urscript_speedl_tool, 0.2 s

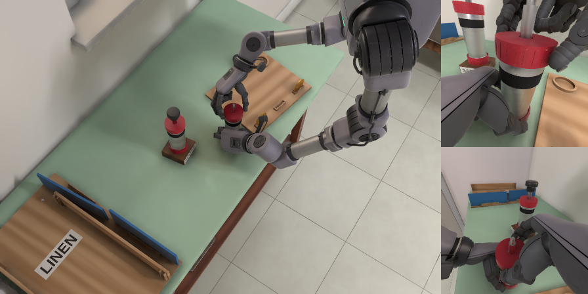R 33 1277 880, 17 86 -48, -95 1 -31, 63, tips 15 8 124, 24 86 125, 5 86 125, -11 40 65, -27 38 59. L 34 1398 879, 4 76 65, 100 0 -5, 54, tips 14 -12 125, 23 -80 126, 5 -82 125, -12 -43 56, -28 -40 51. Base. Camera 1419, 0 86 50, 100 1 0

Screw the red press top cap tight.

speedl(in_tool([-0.001, 0.003, 0.001, -0.11, 0.02, 0.13]), a=5) # right
rq_move(68) # right
set_thumb([0.000, -0.006, 0.000]) # right
set_index([0.000, 0.000, 0.000]) # right
set_middle([0.000, 0.005, 0.001]) # right
set_ring([0.000, 0.000, 0.000]) # right
set_little([0.000, 0.000, 0.000]) # right
speedl(in_tool([-0.001, 0.002, 0.001, 0.08, 0.01, -0.11]), a=5) # left
rq_move(152) # left
set_thumb([0.007, 0.001, -0.004]) # left
set_index([0.000, 0.000, 0.000]) # left
set_middle([0.000, 0.000, 0.000]) # left
set_ring([0.000, 0.000, 0.000]) # left
set_little([0.000, 0.000, 0.000]) # left
set_base([0.000, 0.000, 0.00])
